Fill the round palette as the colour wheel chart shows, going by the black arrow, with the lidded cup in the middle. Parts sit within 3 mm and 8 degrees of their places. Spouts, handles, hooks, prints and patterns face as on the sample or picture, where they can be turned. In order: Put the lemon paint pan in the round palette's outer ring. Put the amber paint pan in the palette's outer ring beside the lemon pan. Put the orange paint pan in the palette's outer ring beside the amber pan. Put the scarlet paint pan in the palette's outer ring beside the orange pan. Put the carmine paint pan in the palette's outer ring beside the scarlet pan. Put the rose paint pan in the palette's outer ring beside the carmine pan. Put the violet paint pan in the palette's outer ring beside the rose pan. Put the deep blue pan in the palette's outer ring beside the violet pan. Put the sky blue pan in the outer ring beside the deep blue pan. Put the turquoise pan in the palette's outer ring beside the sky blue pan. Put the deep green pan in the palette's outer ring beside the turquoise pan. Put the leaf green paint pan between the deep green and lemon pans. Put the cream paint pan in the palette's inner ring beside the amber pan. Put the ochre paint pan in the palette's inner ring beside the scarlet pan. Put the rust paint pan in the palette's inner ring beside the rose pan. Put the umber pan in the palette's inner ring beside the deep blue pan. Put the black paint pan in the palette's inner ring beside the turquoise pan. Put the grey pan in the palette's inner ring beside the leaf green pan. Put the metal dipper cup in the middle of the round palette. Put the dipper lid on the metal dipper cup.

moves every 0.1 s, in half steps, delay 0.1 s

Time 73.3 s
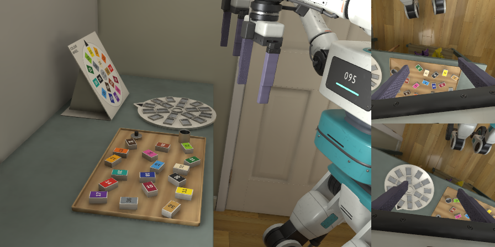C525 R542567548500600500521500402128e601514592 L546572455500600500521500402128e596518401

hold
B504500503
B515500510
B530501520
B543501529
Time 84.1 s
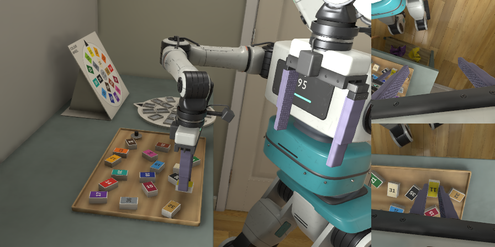C525 R509629435500600500483500401026e496564509 L559572387500600500541500409128e616528344

R478466580
R476488597502502500500
R473498605
R474500607
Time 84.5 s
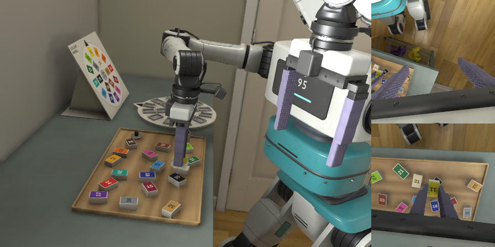C525 R504623453499600499483499402026e495561525 L559572387500600500541500409128e616528344

R473500605502502500500
R473500605e532502604
R473500605e542498603
R473500605
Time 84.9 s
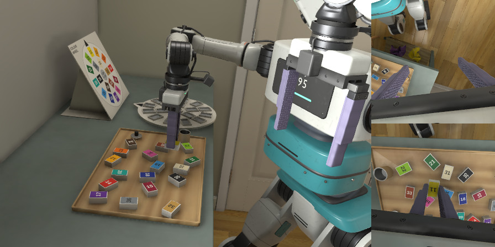C525 R498623477499600499482499402026e500562549 L559571387500600500541500409128e616527344

R473500605502502500500
R473498605
R473500605502502500500
R473500605e565502569
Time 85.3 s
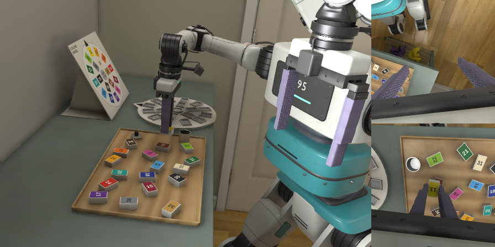C525 R492623500499600500481499402026e512564570 L559572387500600500541500409128e616528344

R473500605
R473500605500502500500
R471502605
R471500605502502502500 L500500500
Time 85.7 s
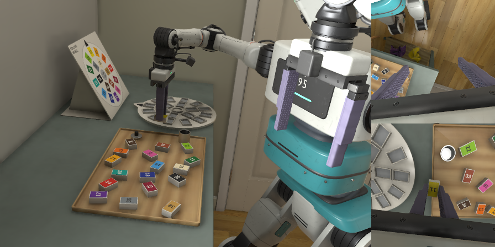C525 R486623524500600499480499402026e528565584 L559572387500600500541500409128e616527344

R473500605
R473500605502502500500
R473500605
R473500605
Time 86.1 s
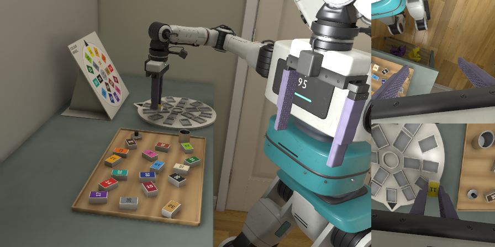C525 R481623547500600499478499402026e539566591 L559572387500600500541500409128e616527344

R471500605e526506512
R473502603502502502500e518506509
R476510595e511504506
R478518582e507500503
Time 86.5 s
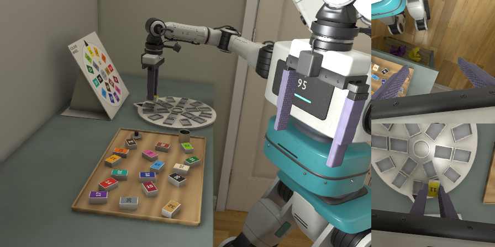C525 R475624570500600500478500403026e545567593 L559572387500600500541500409128e616528344

R486526555e503500504
R494528527e503500504
R497518509e500500500
Re500500500
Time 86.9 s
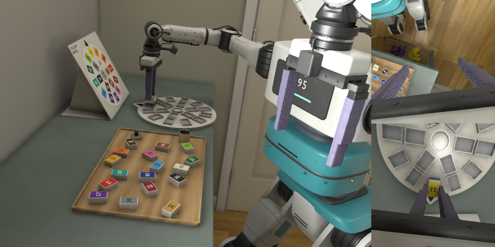C525 R472629580500600500478500403026e546567594 L559572387500600500541500409128e616528344

hold
R500500500
R500502500
R500510500
R498520498
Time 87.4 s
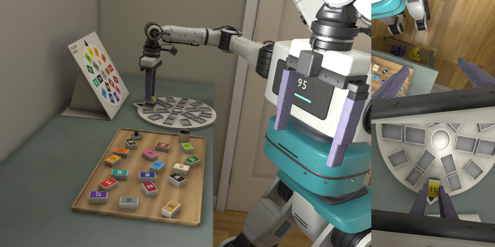C525 R472629580499600500478500403026e546567594 L559572387500600500541500409128e616528344

R498522498
R500518500
R500514500
R500512500
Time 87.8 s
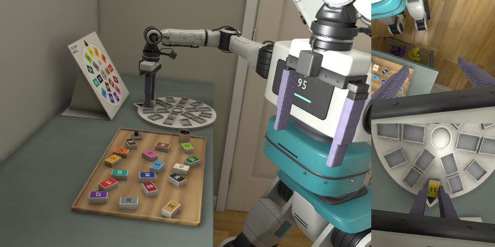C525 R472634580500600500478500403026e546567594 L559572387500600500541500409128e616528344

R500508500
hold
hold
R500500500
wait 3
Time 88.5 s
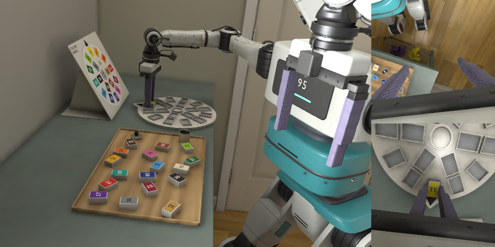C525 R472635580499600500478500403026e546567594 L559572387500600500541500409128e616528344

R500500500500500500511
hold
hold
hold
R500492498
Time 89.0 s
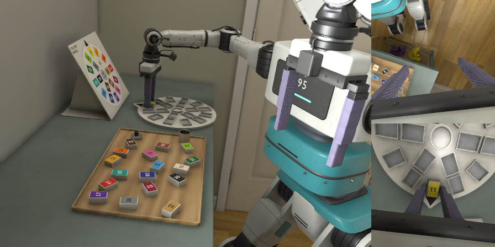C525 R472635580500600500478500403037e546567594 L559572387500600500541500409128e616528344

R499472496
R499458480500506500500
R495460450500518500500
R491472425500530500500
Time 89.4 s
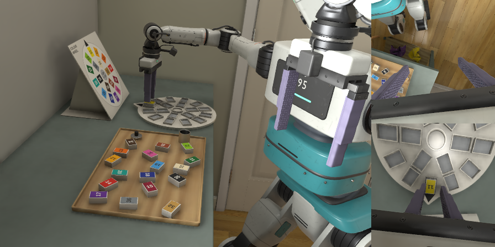C525 R472629577499600500474500403037e546566593 L559572387500600500541500409128e616528344

R486486407500542500500
R487496401498548498500
R486500397498550498500
R486500397500552500500
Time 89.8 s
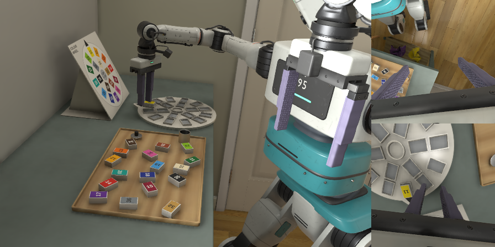C525 R469626556500600500445500417037e538566590 L559572387500600500541500409128e616528344

R486500397500552500500
R487500399498552500500
R487500399498552500500e445496458
R487500399498552500500e444494452 Le502496500
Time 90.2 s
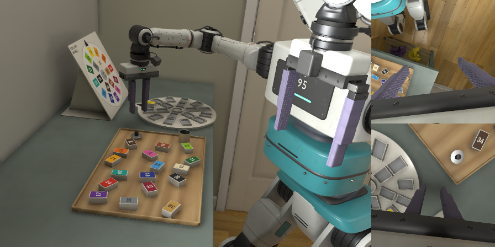C525 R466626534500600501417500444037e525567582 L559572387500600500541500409128e616528344

R486500397498552500500e445496444
R486500397500552500500e444500440
R486500397500550500500e448498435
R487500399498550502500
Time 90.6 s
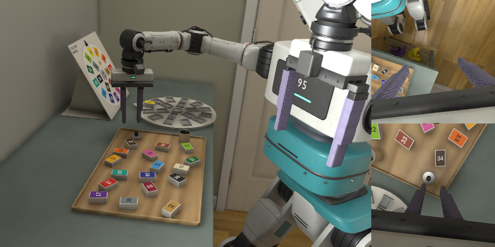C525 R463626511500600501402501480037e512566570 L559572387500600500541500409128e616527344

R485500399498552502500
R484500397498552500500
R486500397500552500500
R487500401500548502500
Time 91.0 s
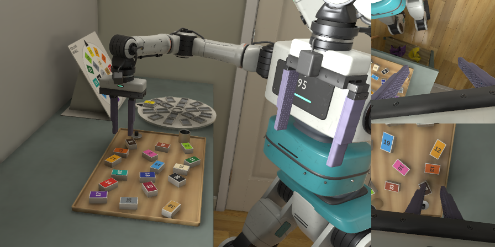C525 R460626488501600500402500519037e502566553 L559572387500600500541500409128e616527344

R488502409498542502500
R491506425498534500500
R492510447498522500500
R495510468500512502500
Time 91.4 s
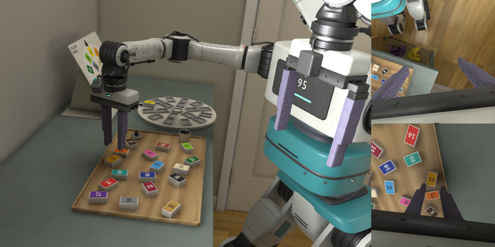C525 R458627470501600500411500547037e496566535 L559572387500600500541500409128e616527344

R498506486
hold
hold
R502522502
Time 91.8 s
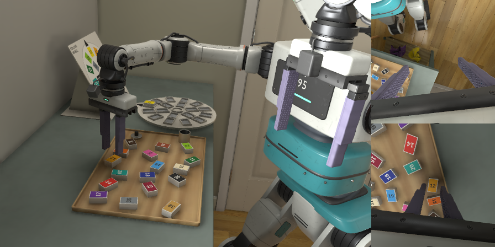C525 R457628467500600501413499550037e495566531 L559572387500600500541500409128e616527344

R504544501498498500500
R502544502
R500528502
R500514500
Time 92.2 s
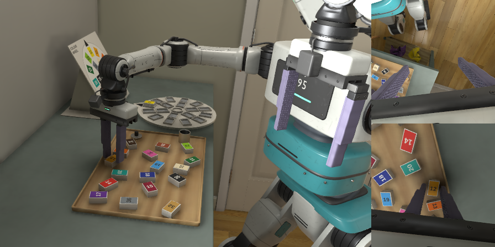C525 R458635467500600500413500549037e496569532 L559572387500600500541500409128e616528344

hold
hold
R500500500500500500485
hold
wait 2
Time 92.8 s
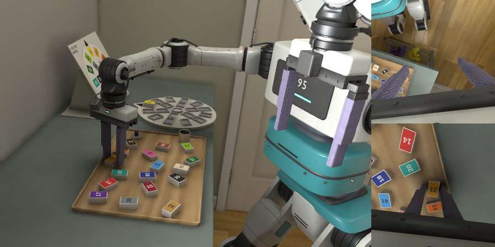C525 R458636467500600500413500549037e496570532 L559572387500600500541500409128e616527344

hold
hold
R500500500500500500496
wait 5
R500474500
R501448504500502500500
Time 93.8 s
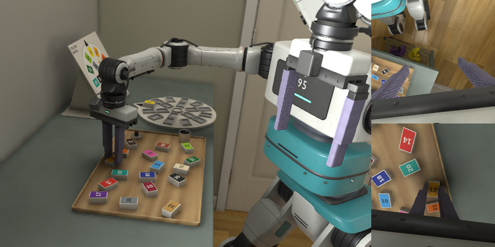C525 R458636467500600500413500549026e496570532 L559572387500600500541500409128e616527344

R504440528500512500500
R510448555500524498500
R514466583500534498500e520484576
R517486601502542500500e527492587
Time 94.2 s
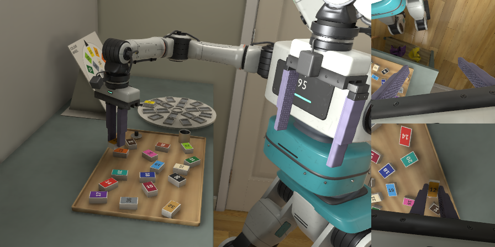C525 R459624476500600499420500559026e497566538 L559572387500600500541500409128e616527344

R518498608502544500500e536498592
R518500608500544498500
R518500608500544498500
R520502608502544498500
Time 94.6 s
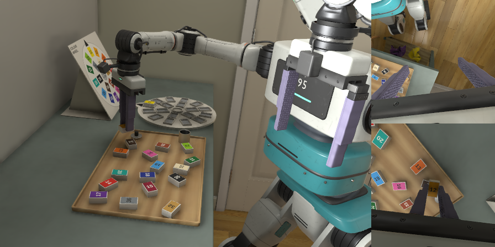C525 R463623499499600499444500583026e505565559 L559572387500600500541500409128e616527344

R520500608502544498500
R518500608500546500500
R518500608500546500500
R518500608502544498500
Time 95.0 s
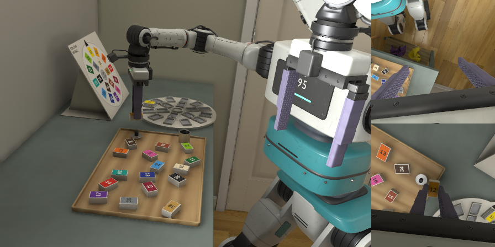C525 R467623523499600499476500597026e518566576 L559572387500600500541500409128e616527344

R518500608502544498500
R518500608502544500500
R518500608500544500500
R518500606500544500500
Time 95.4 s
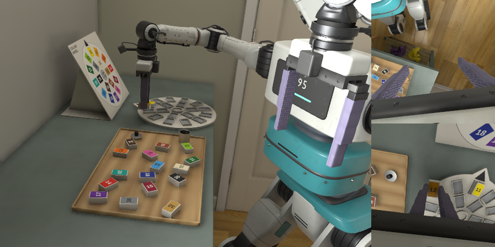C525 R471623547500600500510500600026e532566587 L559572387500600500541500409128e616527344

R518500606502544500500
R518500608502544500500
R519500610502544500500e547506519
R518502606500544500500e541508516
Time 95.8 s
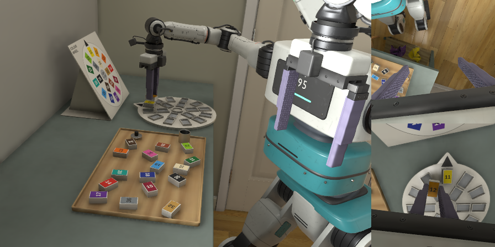C525 R476623571500600499542500591026e545566593 L559572387500600500541500409128e616527344

R517510597500540500500e534504513
R513518583502532500500e526500508
R508526555502522500500e517500506
R504528530502512500500e511500504
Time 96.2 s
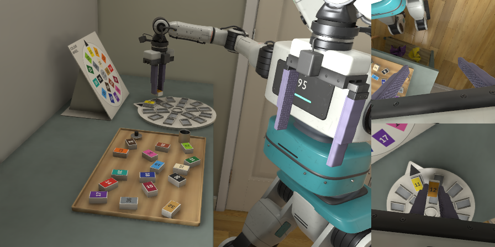C525 R479626591500600499566500575026e553567596 L559572387500600500541500409128e616527344

R501518510e505500503
R500506502e502502500
hold
hold
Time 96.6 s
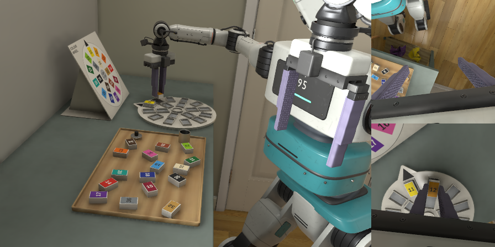C525 R479630594500600500568500573026e554567596 L559572387500600500541500409128e616528344

R502510498
R504522497
R504522497
R500518500
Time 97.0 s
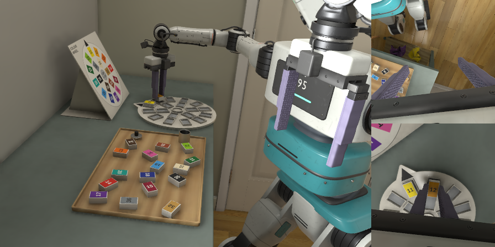C525 R480632593500600500568500573026e555567596 L559572387500600500541500409128e616528344

R500514500
R500510500
R500506500
hold
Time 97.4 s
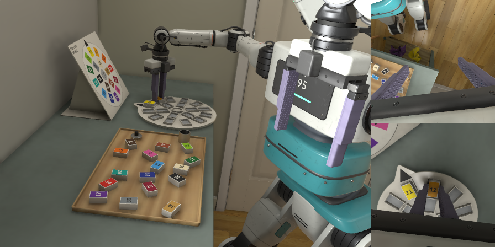C525 R480635593500600500568500573026e555567596 L559572387500600500541500409128e616528344

hold
R500500500
hold
hold
hold
R500502500500500500511
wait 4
